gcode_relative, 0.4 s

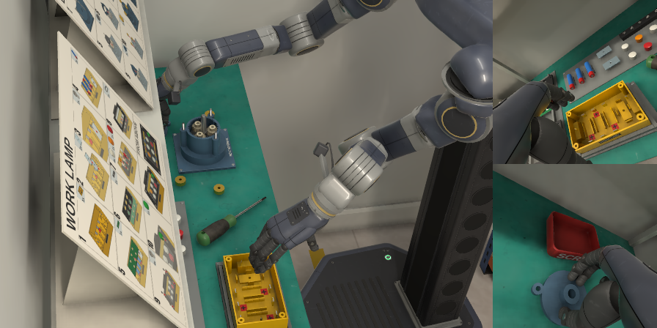R 581 -316 805, -1 0 -100, 90 -44 0, 38, tips 15 20 124, 23 73 125, 6 73 125, -10 40 66, -21 39 60. L 426 247 939, 0 0 -100, -100 0 0, 96, tips 15 12 123, 21 -106 124, 4 -106 125, -13 -107 122, -28 -104 102. Base. Camera 794 1168 2146, -21 -68 -70, -96 27 3

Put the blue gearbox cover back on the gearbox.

T1 G91 G1 X-0.1 Y0.2 Z-0.6 A0.0 B0.0 C0.0 S28.7
T1 M100 (thumb) 0.2 4.7 0.2
T1 M100 (index) 0.0 -4.8 0.3
T1 M100 (middle) 0.0 -4.6 0.1
